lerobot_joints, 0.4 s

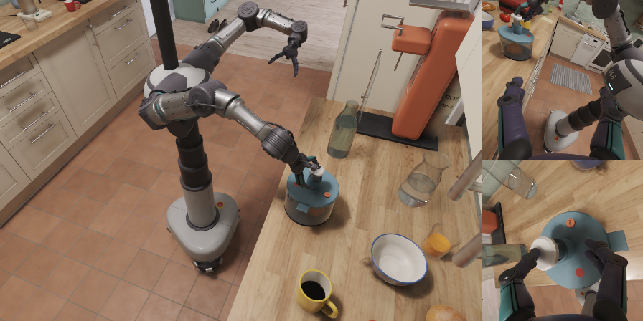R joints 127 3 -20 54 -130 49 -108, 534 -227 180, 58 26 -77, -18 -88 -43, 51, tips 0 -32 96, 8 30 97, -8 31 97. L joints 140 58 40 90 4 -74 19, 332 166 254, -6 -93 -35, -96 -4 28, 83, tips 0 50 96, 8 -49 97, -8 -49 97. Torso joints 353. Camera 551 -810 838, -25 63 -73, 93 36 -1
{"right_j1.pos": 126.8, "right_j2.pos": 3.3, "right_j3.pos": -20.2, "right_j4.pos": 54.3, "right_j5.pos": -130.3, "right_j6.pos": 49.4, "right_j7.pos": -107.9, "right_grip.pos": 61, "right_thumb_x.pos": 0.0, "right_thumb_y.pos": -31.6, "right_thumb_z.pos": 96.1, "right_index_x.pos": 7.6, "right_index_y.pos": 30.0, "right_index_z.pos": 96.7, "right_middle_x.pos": -7.6, "right_middle_y.pos": 30.5, "right_middle_z.pos": 96.7, "left_j1.pos": 139.8, "left_j2.pos": 57.8, "left_j3.pos": 40.2, "left_j4.pos": 89.6, "left_j5.pos": 3.7, "left_j6.pos": -73.8, "left_j7.pos": 19.0, "left_grip.pos": 100, "left_thumb_x.pos": 0.0, "left_thumb_y.pos": 50.0, "left_thumb_z.pos": 96.0, "left_index_x.pos": 7.6, "left_index_y.pos": -49.4, "left_index_z.pos": 96.7, "left_middle_x.pos": -7.6, "left_middle_y.pos": -49.4, "left_middle_z.pos": 96.7, "t1.pos": 353.4}

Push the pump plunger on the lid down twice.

{"right_j1.pos": 124.4, "right_j2.pos": 3.8, "right_j3.pos": -18.3, "right_j4.pos": 56.9, "right_j5.pos": -128.6, "right_j6.pos": 45.0, "right_j7.pos": -111.8, "right_grip.pos": 48, "right_thumb_x.pos": 0.0, "right_thumb_y.pos": -30.6, "right_thumb_z.pos": 96.4, "right_index_x.pos": 7.6, "right_index_y.pos": 29.9, "right_index_z.pos": 96.7, "right_middle_x.pos": -7.6, "right_middle_y.pos": 31.3, "right_middle_z.pos": 96.9, "left_j1.pos": 139.5, "left_j2.pos": 57.7, "left_j3.pos": 40.2, "left_j4.pos": 89.1, "left_j5.pos": 3.9, "left_j6.pos": -74.0, "left_j7.pos": 18.9, "left_grip.pos": 100, "left_thumb_x.pos": 0.0, "left_thumb_y.pos": 50.0, "left_thumb_z.pos": 96.0, "left_index_x.pos": 7.6, "left_index_y.pos": -49.4, "left_index_z.pos": 96.7, "left_middle_x.pos": -7.6, "left_middle_y.pos": -49.4, "left_middle_z.pos": 96.7, "t1.pos": 353.2}
